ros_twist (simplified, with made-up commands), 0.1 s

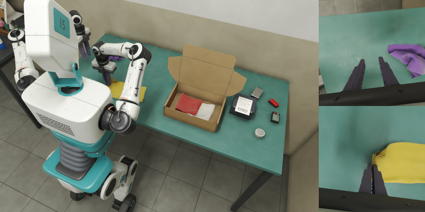R 401 93 50, 0 0 -100, 7 -100 0, 3. L 494 296 128, 0 0 -100, 100 7 0, 39. Base. Camera -360 -579 1018, 58 25 -77, 40 -91 1

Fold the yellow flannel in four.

right_twist: {linear: {x: -0.001, y: 0.037, z: -0.050}, angular: {x: 0.00, y: 0.00, z: 0.00}}
right_gripper: {position: 0.000}
left_twist: {linear: {x: 0.000, y: 0.000, z: 0.000}, angular: {x: 0.00, y: 0.00, z: 0.00}}
left_gripper: {position: 0.039}
cmd_vel: {linear: {x: 0.000, y: 0.000}, angular: {z: 0.00}}
